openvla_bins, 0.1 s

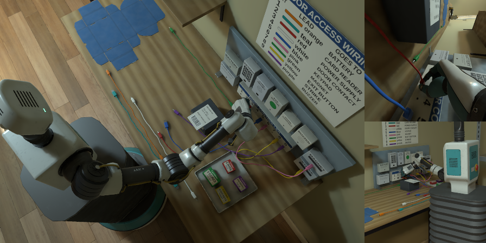R 298 -61 1242, 64 -16 75, -61 -70 37, 0, tips 19 38 124, 16 59 126, 7 45 63, -10 43 56, -22 42 51. Base. Camera 1216, -5 -36 -93

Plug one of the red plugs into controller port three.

126 129 129 128 126 128 0 128 128 128 128 128 128 128 128 128 128 128 128 128 128 128 128 128 128
